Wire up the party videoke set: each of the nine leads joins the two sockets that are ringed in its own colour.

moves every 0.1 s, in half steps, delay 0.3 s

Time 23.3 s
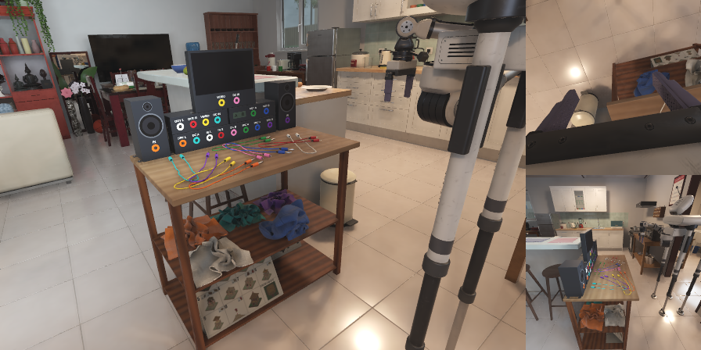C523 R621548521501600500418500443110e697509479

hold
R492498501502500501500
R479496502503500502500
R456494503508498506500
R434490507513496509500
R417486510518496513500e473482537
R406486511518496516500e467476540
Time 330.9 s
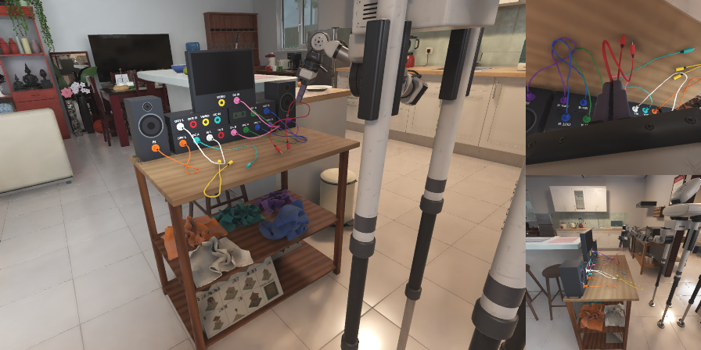C523 R535553555466593512465500406003e625538510

R566578535498500496500
R566574535499500494500
R563572535499500494500e513518475
R562568534499500494500e512512479
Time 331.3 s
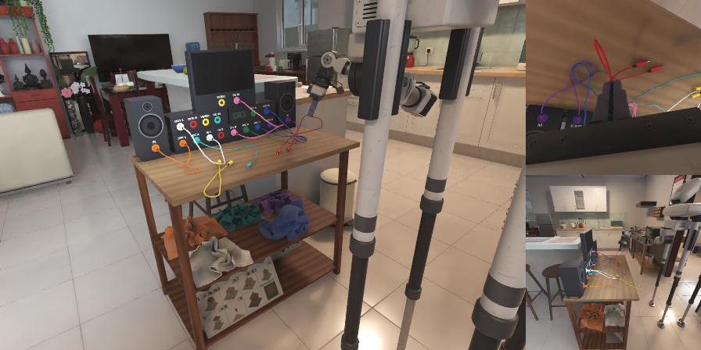C523 R547568561469594511465500406003e630547502

R562566534499500494500e510510483
R560562533
R552556530498502496500
R546548525
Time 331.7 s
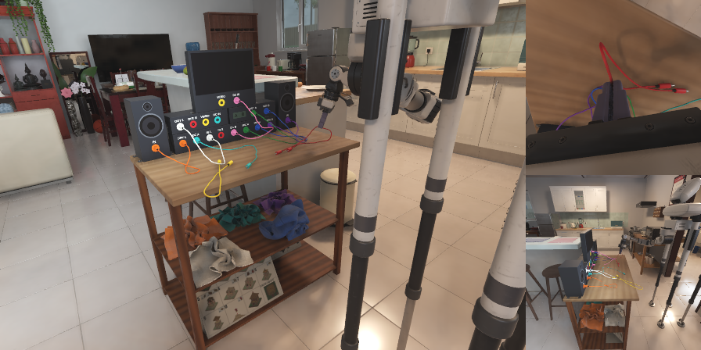C523 R561584569472596510465499406003e632551497

R538540520501500496500
R531532515
R519520511500500497500
R511512508
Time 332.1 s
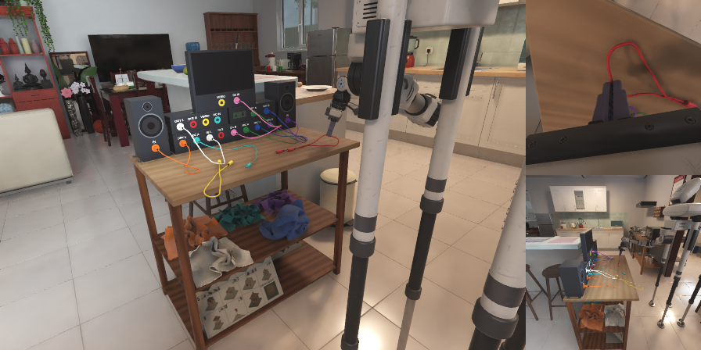C523 R571595575474596509465499406003e633554494

R505506503
hold
hold
hold
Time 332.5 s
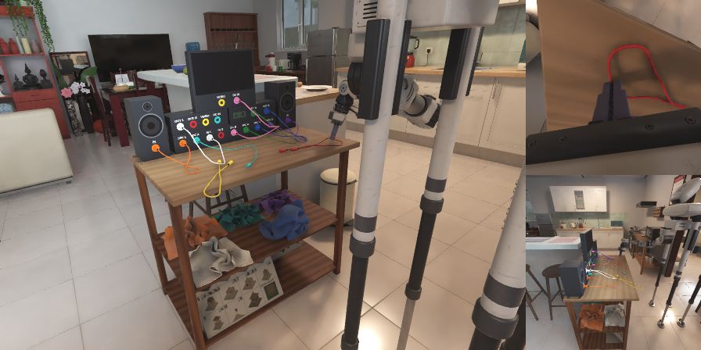C523 R575599577476597509465499406003e633555494

R500500500500500500523
hold
hold
hold
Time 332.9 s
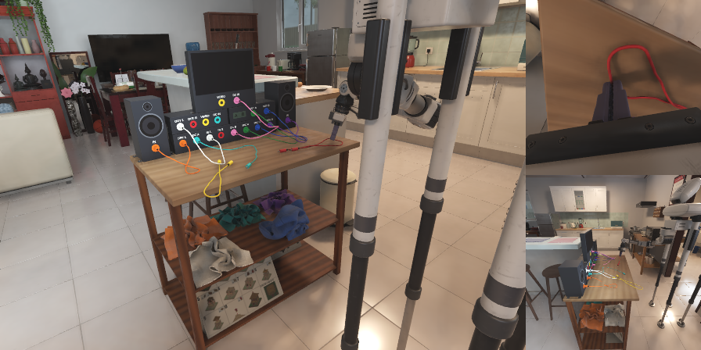C523 R575599577476597509465499406003e633555494

hold
hold
hold
hold
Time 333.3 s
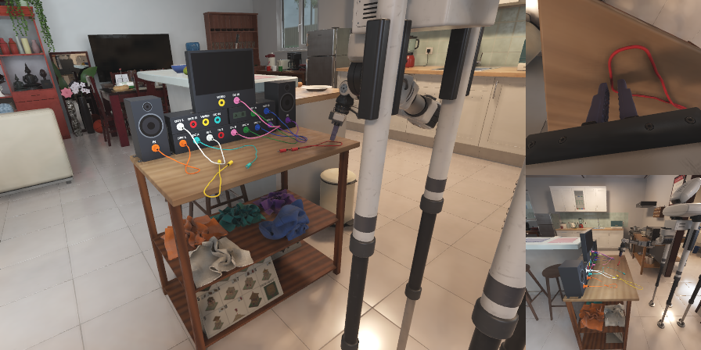C523 R575599577476597509465500406021e633555494

R500498500
R500492500
R500484497502498501500
R495474494502496501500
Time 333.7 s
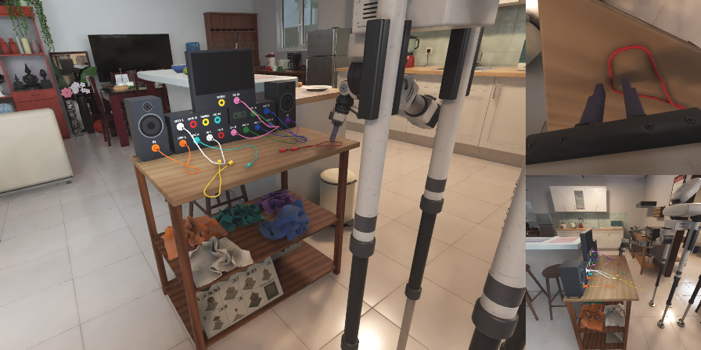C523 R575599577476597509465500406026e633555494

R487466488502492501500
R470458481502486504500
R451458472503480507500e501490506
R432462464502474511500e496494509
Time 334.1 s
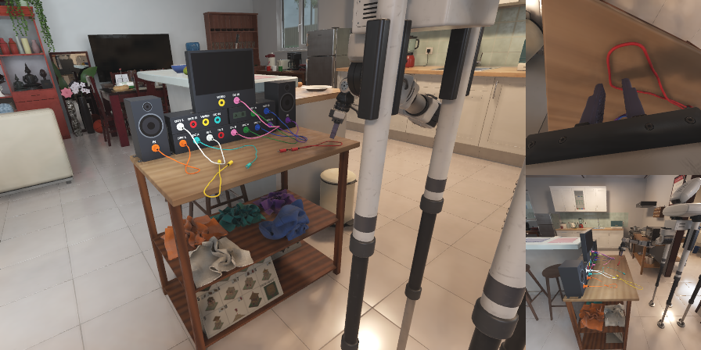C523 R574595576475596509466500406026e633555494

R417470458501468513500e488500513
R405480454501464513500e481510516
R397490451501462513500e473516520
R394496449500462514500e469518522
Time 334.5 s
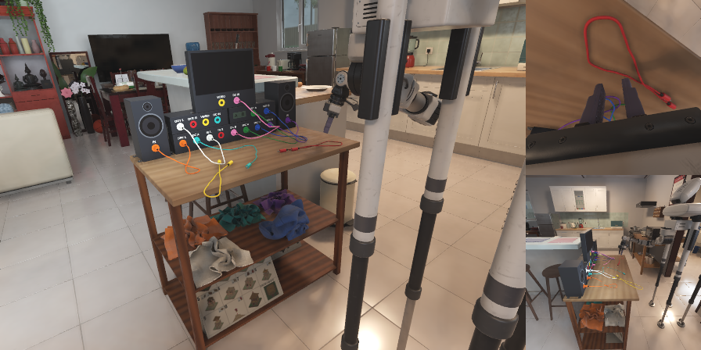C523 R564587570469595506481500402026e633553495

R394500449500464514500e464520523
R397504451498464513500e460520525
R407512455498464513500e458520524
R421520463496466512500e459520523
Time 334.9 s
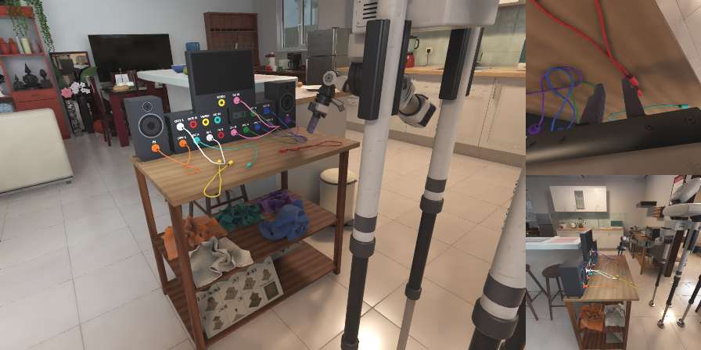C523 R544585560460591497507500400026e629555499

R438526470496470512500e464520516
R453526479496474509500
R470524486497480508500
R483522493498488506500
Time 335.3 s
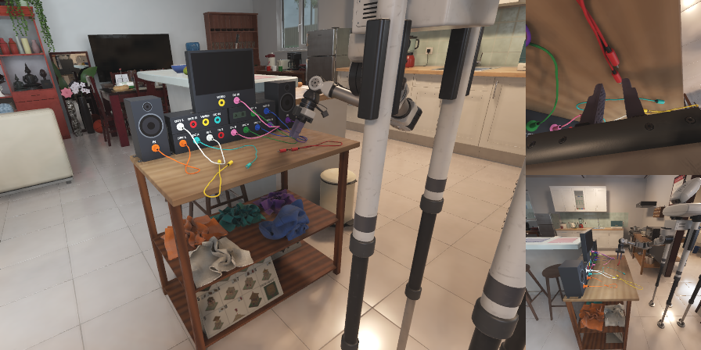C523 R526588552454588485531500405026e620559504

R492514497500494503500
R497506500500498500500
hold
hold
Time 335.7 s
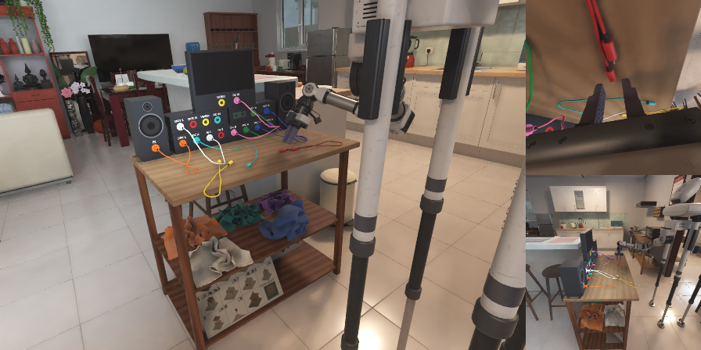C523 R520593549452585478542500409026e616562505

hold
R498510499
R492522497
R485532497
R483536496
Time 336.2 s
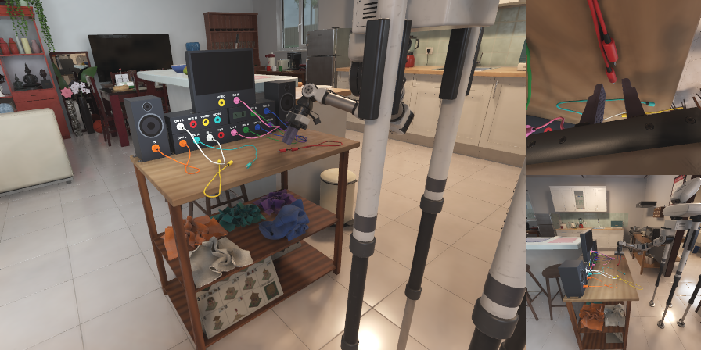C523 R520593549452585477543500410026e615563506

R486530495
R491520496
R496508499
hold
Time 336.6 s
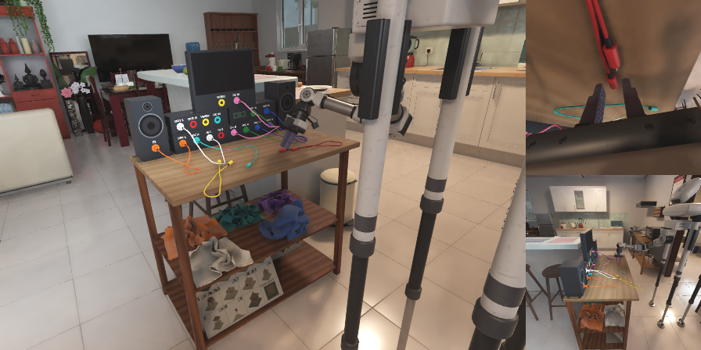C523 R518598549452585477543500410026e613565505

R500500500500500500474
hold
hold
hold
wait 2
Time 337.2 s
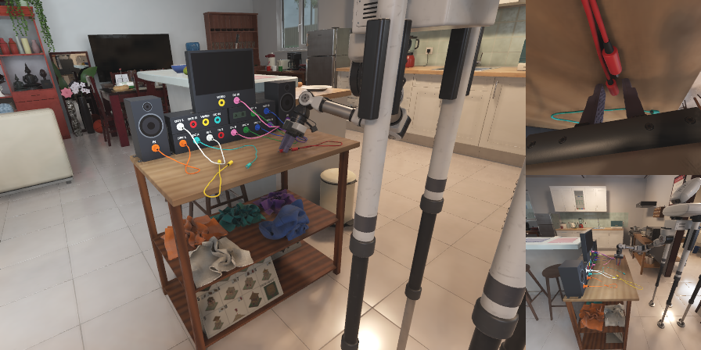C523 R516601548452585477543500410026e613567504

hold
R500496500
R503490500
R501480491500504500500
R497472480500510500500e515494493
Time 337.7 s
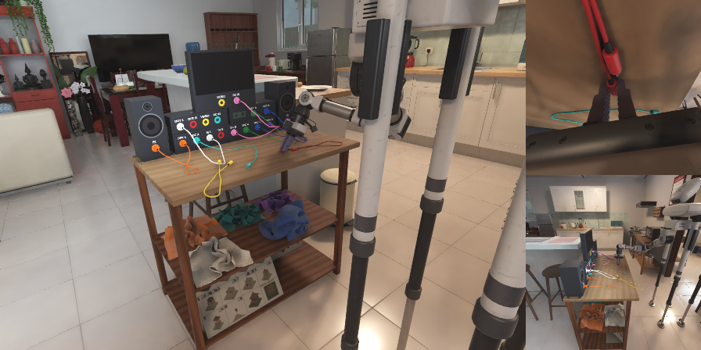C523 R516601548452585477543500410012e613567504

R486460465500518500500e517498490
R478454452499524502500e517502487
R459452441499530502500
R444456438499534502500
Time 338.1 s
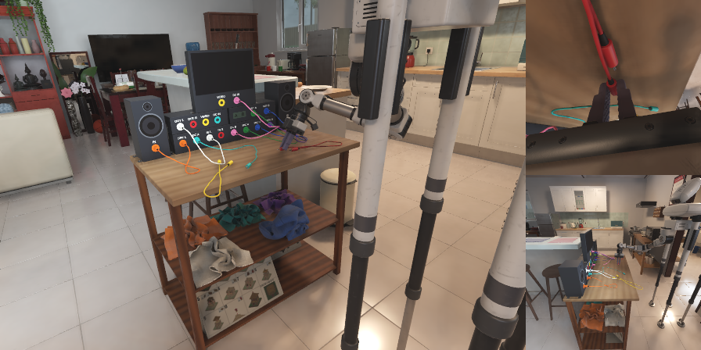C523 R516597546452585479540500408012e614566504

R424462441500538500500
R414470456500542500500
R405480479500542500500
R403488505499542502500
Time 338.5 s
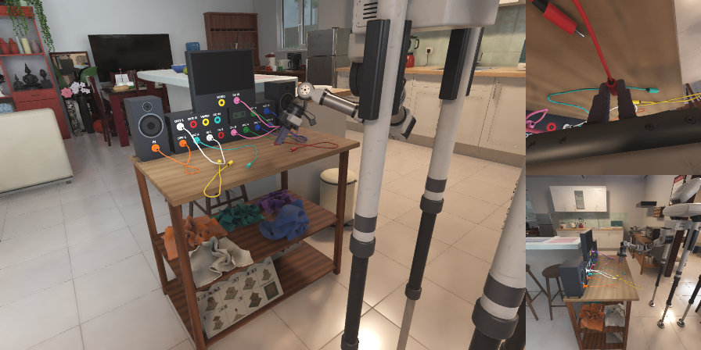C523 R509588536448585489521500402012e615567502

R409494531499542502500e421490545
R414498552500542500500e421486542
R422502572502542501500e422482537
R428504587502542501500e422482533
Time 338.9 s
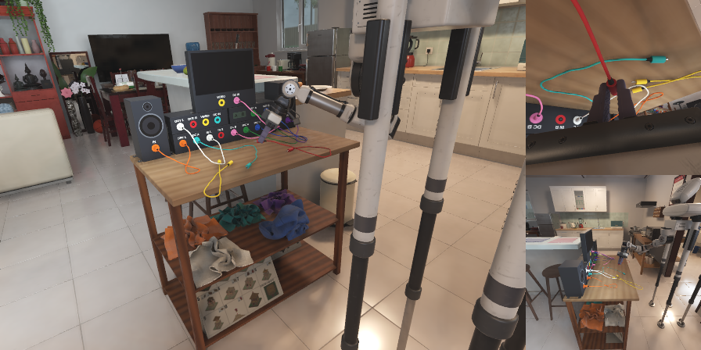C523 R491584531447585504492500400012e603568509

R433506594502544501500e422480530
R434506596502544501500e419476528
R437510592502542501500
R442516584500542500500
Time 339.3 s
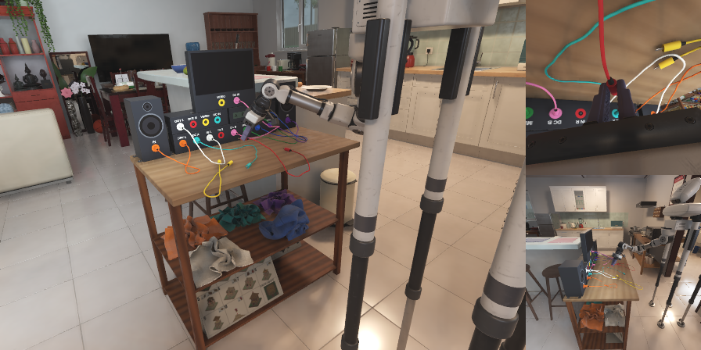C523 R475584544451585519464500407012e587564517

R449524574500542500500
R457528563503538500500
R468528548503532500500
R478526534502526501500e461492499
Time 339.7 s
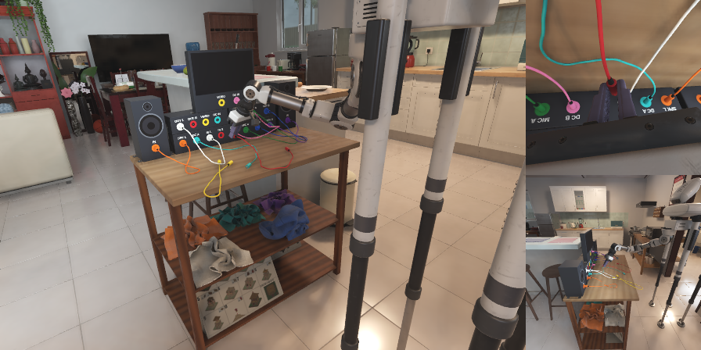C523 R462586561458585532438499421012e571560522

R489520522500518500500
R495514514500512500500
R497508508
hold
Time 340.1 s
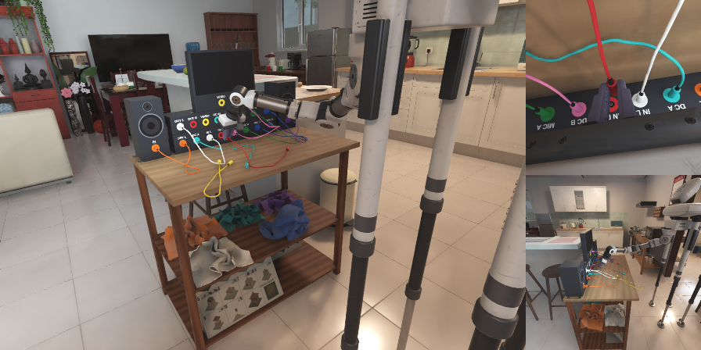C523 R454591571467585541422500438012e559558522

hold
hold
R499498509
R496496519501502498500
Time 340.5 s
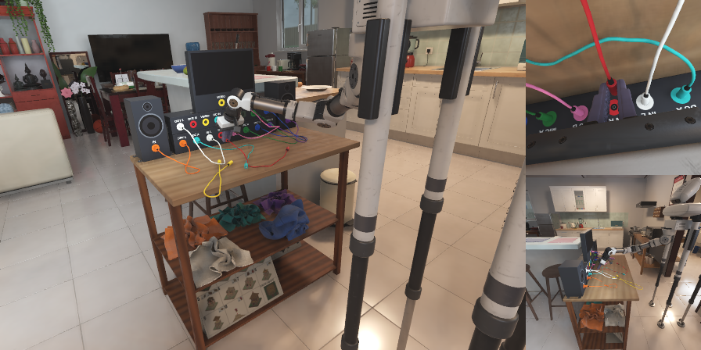C523 R453593573469585543419500442012e557558522

R492492531
R490492537
R488494538
R487496532
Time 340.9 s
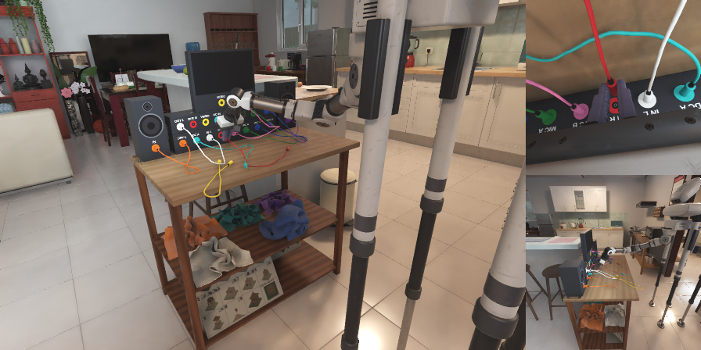C523 R453593575470585544418500442012e556557522

R484496526
R485498524502500501500
R485500521
R487498522505502503500
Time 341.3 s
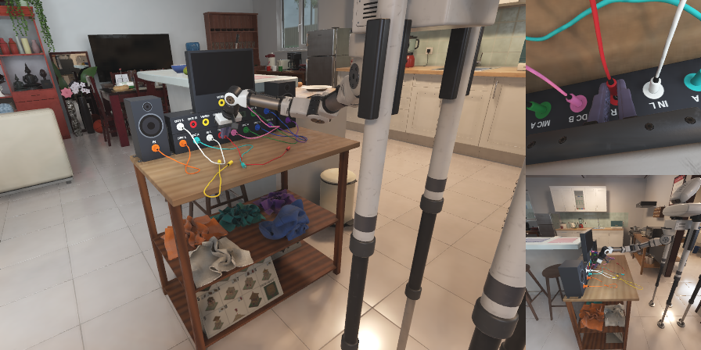C523 R450592583470585543418501443012e551554523

R488498521
R487498522507500505500
R490498517
hold
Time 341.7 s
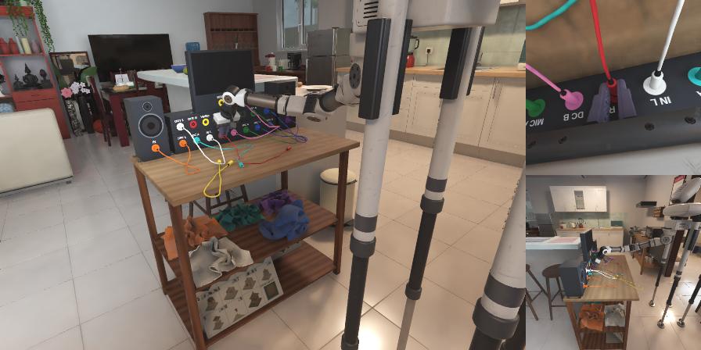C523 R448592585470585543418500443012e547552522

hold
R496498509505500503500
R500498503503500502500
R503498500502500501500
R503498500502500501514
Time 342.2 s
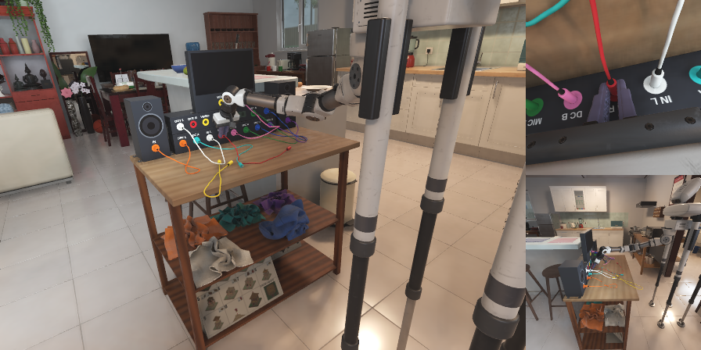C523 R448592586470585543418500443012e546552522

hold
hold
R503498500500500500500
hold
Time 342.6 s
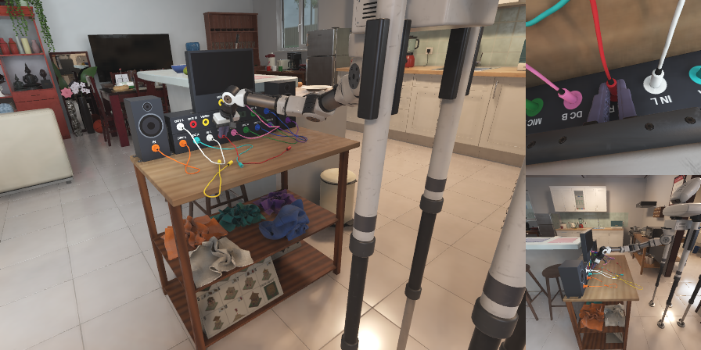C523 R448592586470585544418500443012e547552523

R501500498
hold
R502498497
R505492493e508494506
R509482484500504500500
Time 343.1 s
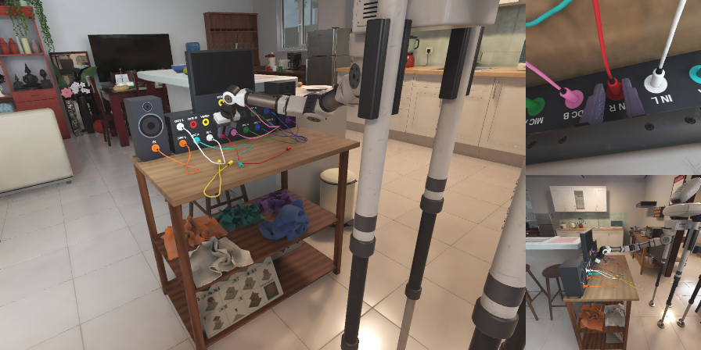C523 R448592586470585544418500443026e547552523

R517472476500508500500
R531468463499514502500
R545464451499520502500
R559464441500528500500e545514503
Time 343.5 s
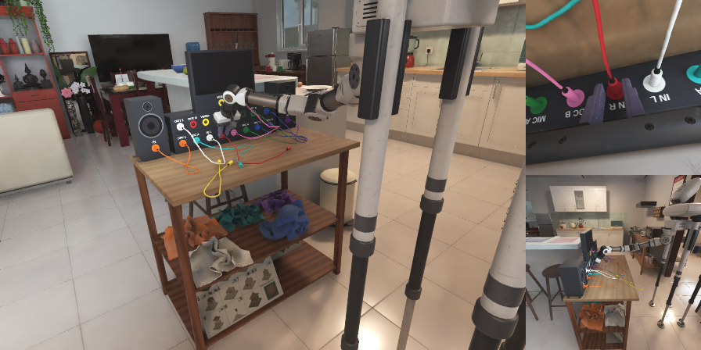C523 R449590584470585544418500443026e549552523

R571466435500532500500
R583474436498536499500
R591480437498538499500
R597484439498538499500e547526489
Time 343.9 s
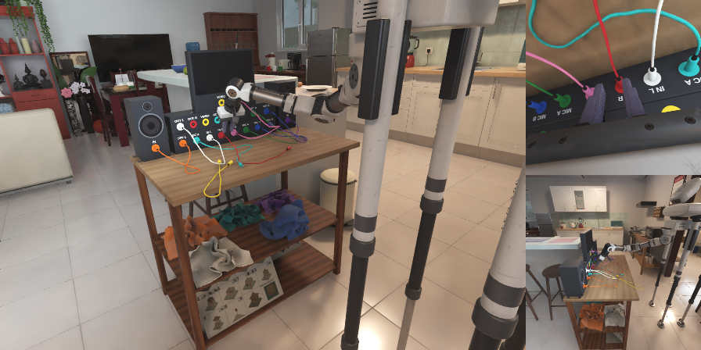C523 R458583575475584548411500455026e556554524

R599486440498538499500e550524489
R600490446498538499500e552512493
R601496452500538500500e562490503
R602508460500540500500e573468511
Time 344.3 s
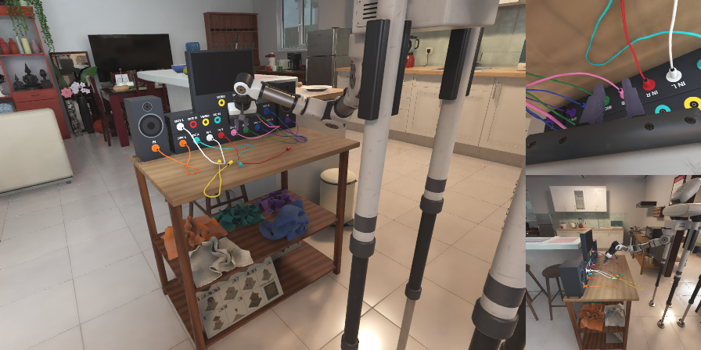C523 R475578562488585552402499478026e566560522

R605518467498540499500e577464509
R602530477497538498500e573470501
R598540486498538499500e571478494
R584548496498538499500e559488490
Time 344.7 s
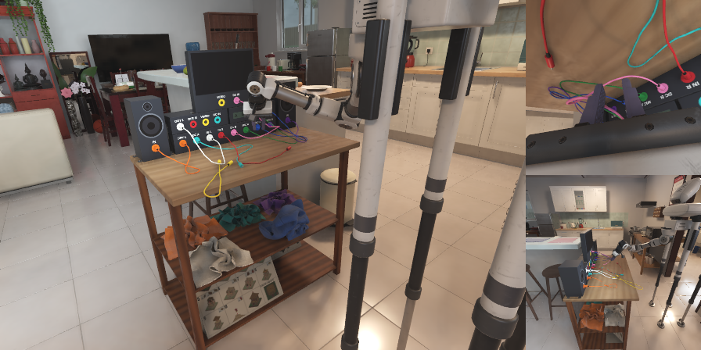C523 R495577552501584554400499504026e579559522

R569550503498534499500e543496489
R549546508498528499500e526494494
R533538509500524500500e516484502
R517528507500516500500e505480506
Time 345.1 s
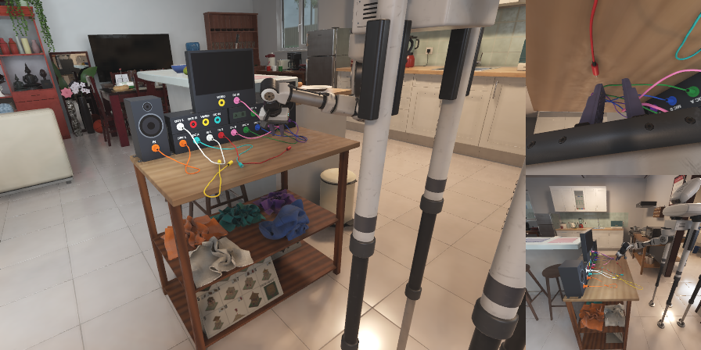C523 R514584549515584551405499530026e593554521

R508518506500510500500e501484506
R502510504e498492503
hold
R500500500500500500500
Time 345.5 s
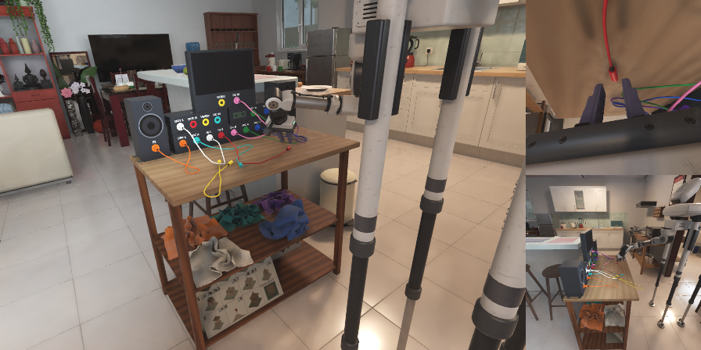C523 R521592550524585548411499546026e597552521

hold
hold
R501510506e500494503
R505520513498500499500e504486505
R508530520e507476507
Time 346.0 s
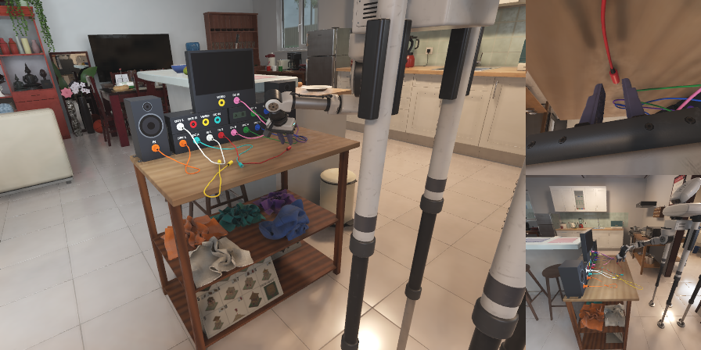C523 R522593551525585547412499548026e597551521

R511534523e507470507
R509530519e507470507
R506520512e504478505
Re500488503
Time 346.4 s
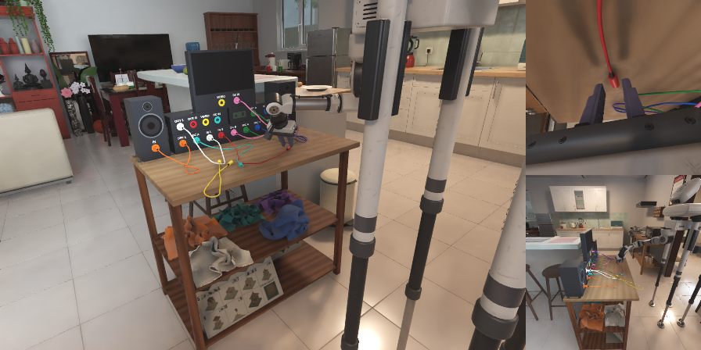C523 R523598554525585547412500548026e598549522

hold
R500500500
R500502500500500500474
hold
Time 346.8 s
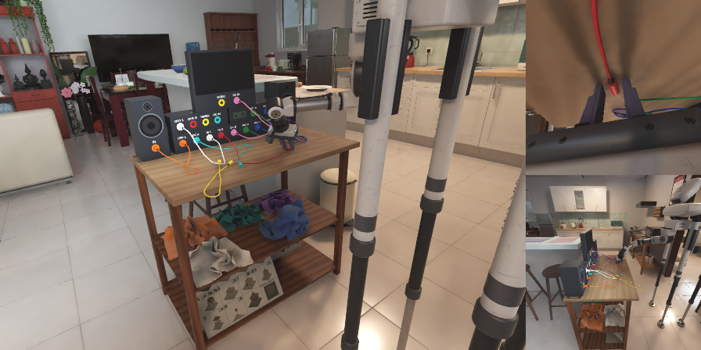C523 R524601556525585547412500548026e599544523

R500500500
hold
hold
hold
hold
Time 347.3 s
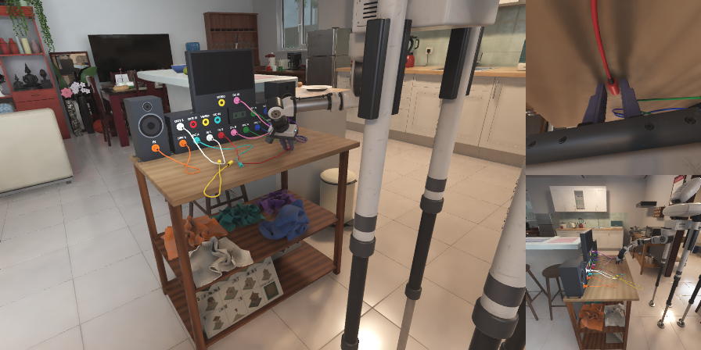C523 R524601556525585547412500548014e599544523

R500496497
R497490493
R491482481500498500500e496476509
R485476470500494500500e493452517
R475468455500488500500e484432523
R465464443499482502500e478434521
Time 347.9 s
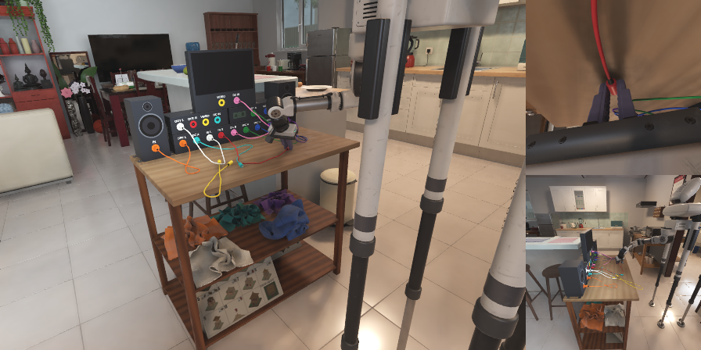C523 R524600555525585547412500548012e599544523

R450458435500478500500e459432523
R438458431500474500500e446446520
R423458440500472500500e434460520
R412460452497470500500e422456516
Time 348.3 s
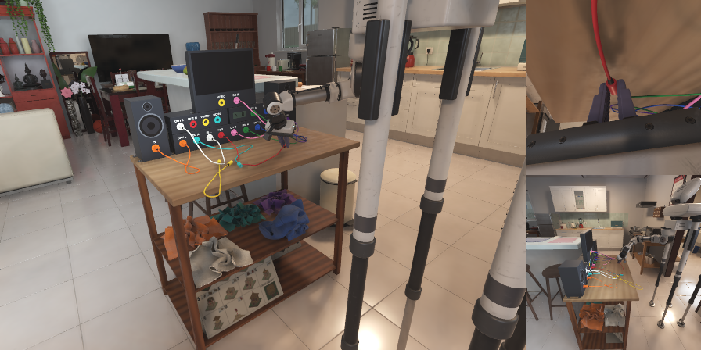C523 R519594547521585549409500541012e596533527

R400460468498470499500e415444516
R396460480500470500500e415450508
R393464492499470502500e426472504
R390466503500470503500e431484500
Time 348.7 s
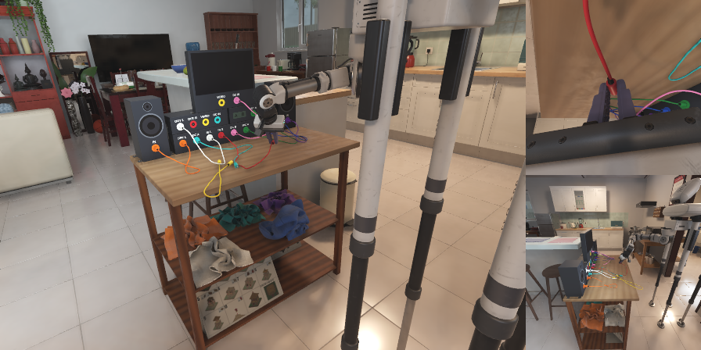C523 R505586535512585552403500522012e583523531

R388472509502468501500e431490497
R386472515502468501500e435486495
R388476519500470500500e434494492
R389478524500470500500e440506491
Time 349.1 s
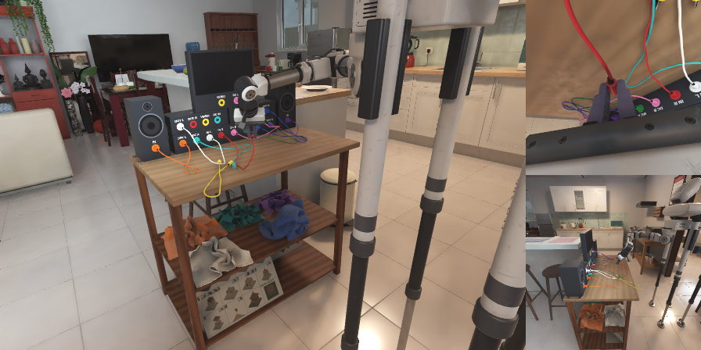C523 R483579533501585552400500502012e567515532

R390482530502470501500
R391486535500468503500
R397490542500468503500
R404496545502470501500e447502484
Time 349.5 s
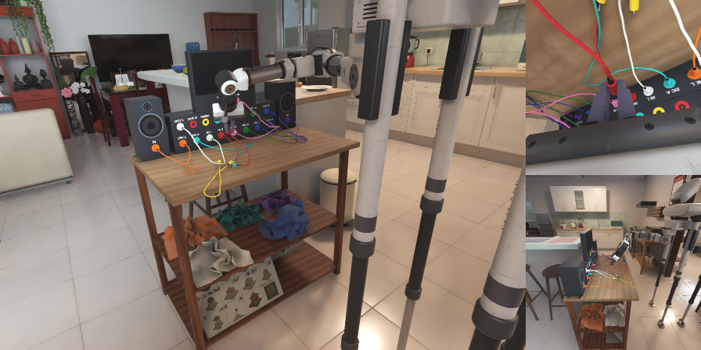C523 R461574536490585552402501480012e553514530

R418502550502472501500
R431506549502472501500
R450510546500476500500
R466514534500482500500
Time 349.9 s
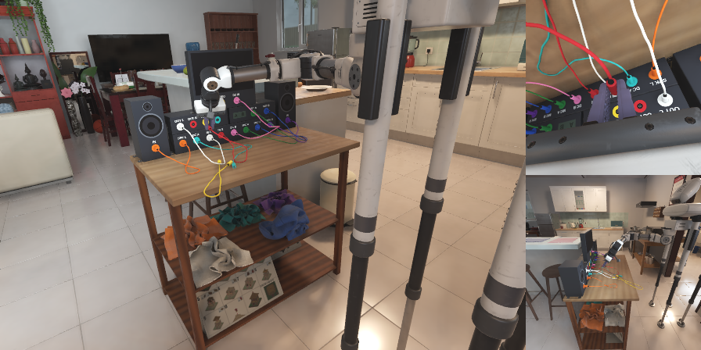C523 R440572544479585548408500460012e541516528

R481512526500488500500
R490508517502492501500
hold
hold
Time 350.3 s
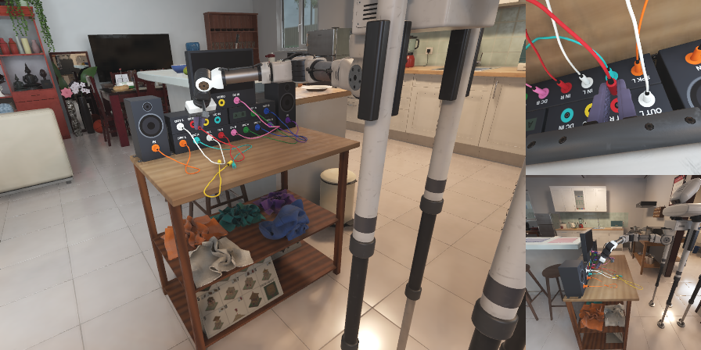C523 R428574552471585544416500445012e535518526

R500500500
hold
hold
R497500508e498492499
R494498518
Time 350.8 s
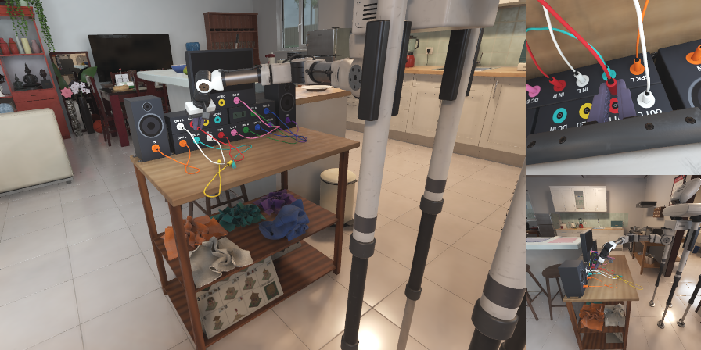C523 R427575554469585544418500442012e535520525

R491496530500498500500
R488496538
R486496537
R485498531
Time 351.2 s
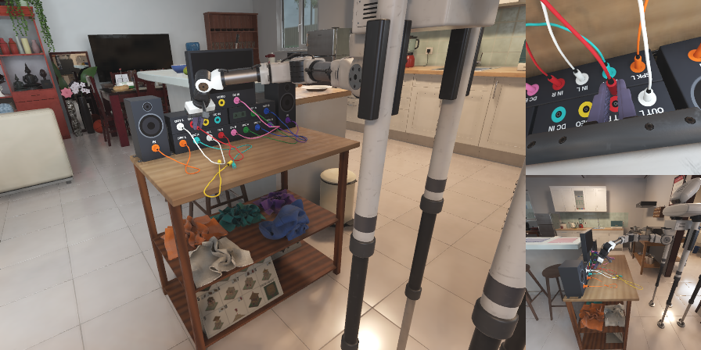C523 R426575556469585544418500443012e534518525

R484498526502500501500
R485498524
R485498521503500502500
R485498521
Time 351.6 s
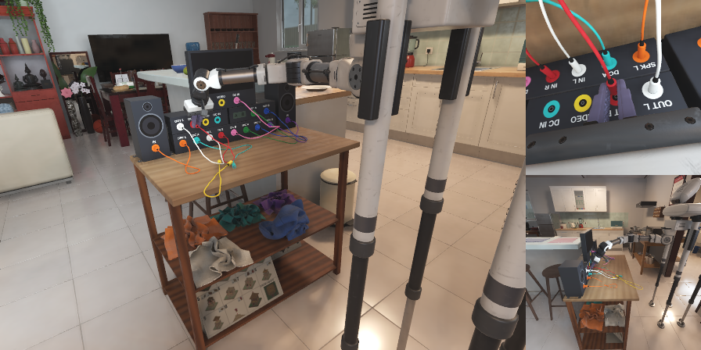C523 R423574563469585543419500442012e531520524

R486498520505500503500
R486498520
R488498516
hold
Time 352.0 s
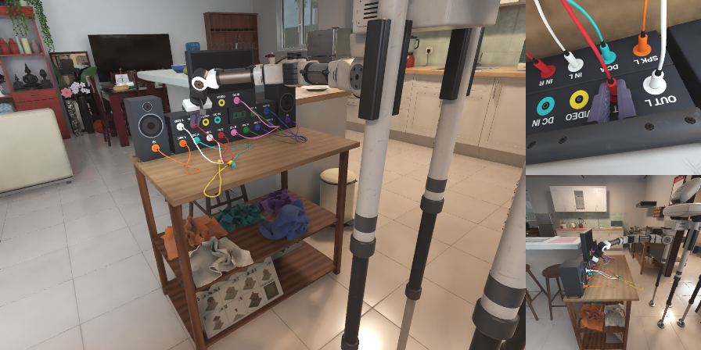C523 R421574566469585543419500442012e528520522

R490500515
R490500515505500506500
hold
hold
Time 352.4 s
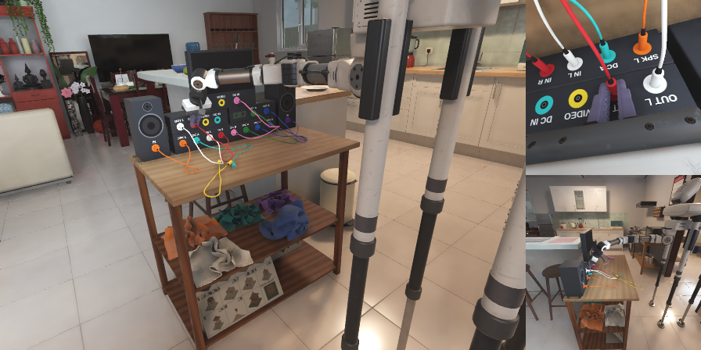C523 R421574567470585543419500442012e526521521

hold
R494500508503498502500
R499500502502498501500e505490503
R500500500500500500500e504494501
R501500498500500500514e502496501
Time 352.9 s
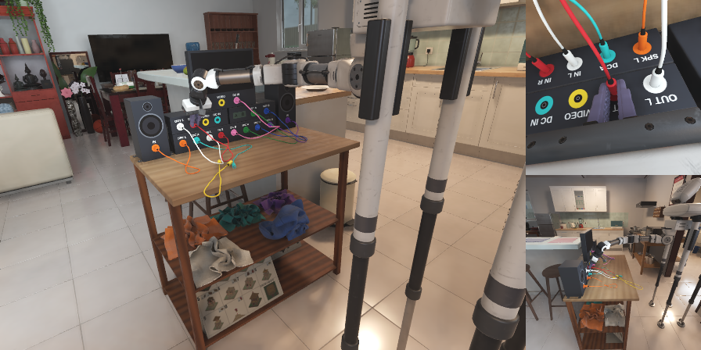C523 R421574567469585544418500442012e527521522

hold
hold
hold
hold
